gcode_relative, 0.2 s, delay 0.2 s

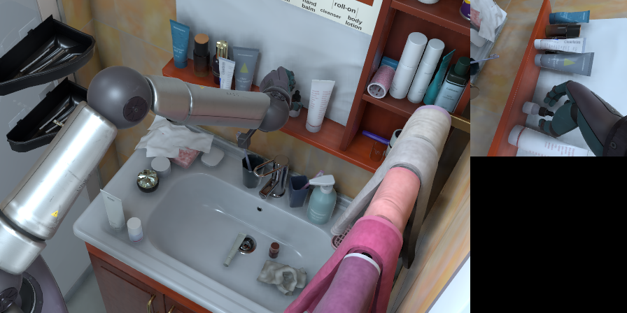R 809 151 481, 76 -6 -65, 7 100 0, 35, tips 15 22 125, 24 71 125, 7 72 126, -10 40 66, -22 39 60. Camera 113 -543 1542, 37 47 -80, 82 -57 4

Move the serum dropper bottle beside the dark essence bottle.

G91 G1 X0.0 Y0.0 Z0.0 A0.0 B0.0 C0.0 S35.0
